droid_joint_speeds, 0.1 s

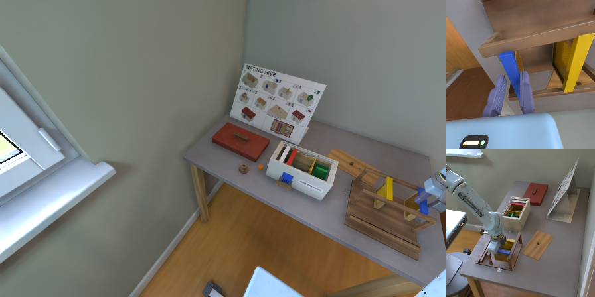R joints 16 38 1 90 -17 61 -31, 597 -147 100, 0 0 -100, 0 100 0, 24. Torso joints 415. Base. Camera 8 228 640, 59 38 -72, 54 -84 0

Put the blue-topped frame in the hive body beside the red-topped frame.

[0.01, -0.01, 0.00, 0.01, 0.00, -0.01, -0.01, 0.87, 0.000, 0.000, 0.000, 0.00]
